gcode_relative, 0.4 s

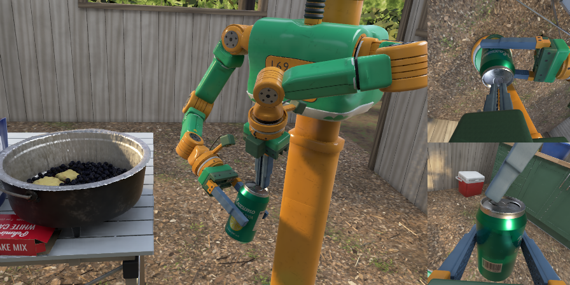R 312 36 73, 17 91 -38, 98 -10 20, 64. L 288 38 149, -32 -14 -94, -13 -97 19, 3. Camera 925 361 508, -76 -54 -37, -60 80 5

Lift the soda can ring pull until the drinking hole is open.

T1 G91 G1 X0.9 Y-0.5 Z0.3 A-0.3 B-0.4 C0.2 S55.0
T2 G91 G1 X0.0 Y0.0 Z0.0 A0.0 B0.0 C0.0 S0.0
